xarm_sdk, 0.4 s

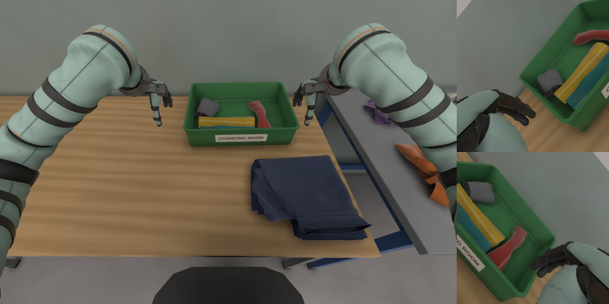R 533 -202 239, -3 -1 -100, 100 8 -3, 71, tips 13 -2 105, 18 81 105, 3 81 105. L 532 176 237, -3 0 -100, -100 7 3, 70, tips 12 2 104, 18 -80 105, 3 -80 105. Base. Head 0 43. Camera 153 0 541, 62 0 -79, 0 -100 0
right.set_servo_cartesian([533.2, -201.8, 238.5, -178.1, 0.3, 94.4])
right.set_gripper_position(744)
right.move_thumb(12.8, -2.5, 104.9)
right.move_index(17.6, 80.5, 105.3)
right.move_middle(3.1, 80.7, 105.4)
left.set_servo_cartesian([531.5, 176.0, 237.2, 178.0, -0.1, -94.1])
left.set_gripper_position(737)
left.move_thumb(12.3, 2.3, 104.3)
left.move_index(17.8, -80.2, 105.4)
left.move_middle(3.2, -80.2, 105.2)
base.move(0.0, 0.0, 0.0)
head.move(0.0, 43.1)

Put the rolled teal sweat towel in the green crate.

right.set_servo_cartesian([473.1, -199.5, 246.9, -185.1, 0.2, 91.1])
right.move_thumb(12.9, -2.4, 104.9)
right.move_index(17.5, 80.8, 105.2)
right.move_middle(3.1, 80.9, 105.4)
left.set_servo_cartesian([471.3, 194.6, 246.1, 185.1, 0.0, -90.8])
left.set_gripper_position(738)
left.move_thumb(12.4, 2.2, 104.3)
left.move_index(17.7, -80.4, 105.4)
left.move_middle(3.3, -80.4, 105.2)
base.move(0.0, -0.2, 0.0)
